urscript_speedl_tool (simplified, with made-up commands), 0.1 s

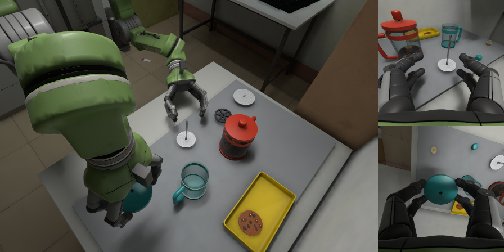R -87 385 133, 0 100 0, 49 0 87, 54, tips 19 -35 146, 18 35 147, -18 35 146, -18 -36 146. L 18 521 426, 23 26 -94, -97 0 -24, 70, tips 18 43 147, 18 -43 146, -18 -43 147, -18 43 146. Base. Camera 600, 3 81 59, 100 -4 0

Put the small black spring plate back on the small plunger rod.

right: speedl(in_tool([-0.004, -0.003, 0.004, 0.00, 0.00, 0.00]), a=5)
right: rq_move(175)
right: set_thumb([0.000, 0.000, 0.000])
right: set_index([0.000, 0.000, 0.000])
right: set_middle([0.000, 0.000, 0.000])
right: set_ring([0.000, 0.000, 0.000])
left: speedl(in_tool([-0.002, -0.177, -0.006, 0.50, 0.01, -0.17]), a=5)
left: rq_move(113)
left: set_thumb([0.000, 0.000, 0.000])
left: set_index([0.000, 0.000, 0.000])
left: set_middle([0.000, 0.000, 0.000])
left: set_ring([0.000, 0.000, 0.000])
set_base([0.000, 0.000, 0.00])
